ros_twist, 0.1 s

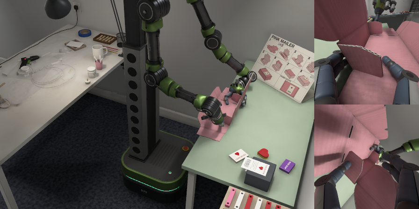R 436 -113 877, -11 88 -47, -47 37 80, 73, tips 0 -46 146, 12 44 147, -12 44 147. L 466 92 820, 23 -95 -22, -96 -20 -17, 73, tips 0 46 145, 12 -44 146, -12 -45 147. Base. Camera 803 -1580 2052, -37 71 -60, 89 46 0

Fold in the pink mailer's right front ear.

right_twist: {linear: {x: -0.106, y: -0.089, z: -0.009}, angular: {x: 0.15, y: 0.47, z: -0.60}}
right_gripper: {position: 0.073}
right_thumb: {thumb_x: 0.000, thumb_y: 0.000, thumb_z: 0.000}
right_index: {index_x: 0.000, index_y: 0.000, index_z: 0.000}
right_middle: {middle_x: 0.000, middle_y: 0.000, middle_z: 0.000}
left_twist: {linear: {x: 0.003, y: -0.001, z: -0.001}, angular: {x: 0.00, y: 0.00, z: 0.00}}
left_gripper: {position: 0.082}
left_thumb: {thumb_x: 0.000, thumb_y: 0.000, thumb_z: 0.000}
left_index: {index_x: 0.000, index_y: 0.000, index_z: 0.000}
left_middle: {middle_x: 0.000, middle_y: 0.000, middle_z: 0.000}
cmd_vel: {linear: {x: 0.000, y: 0.000}, angular: {z: 0.00}}
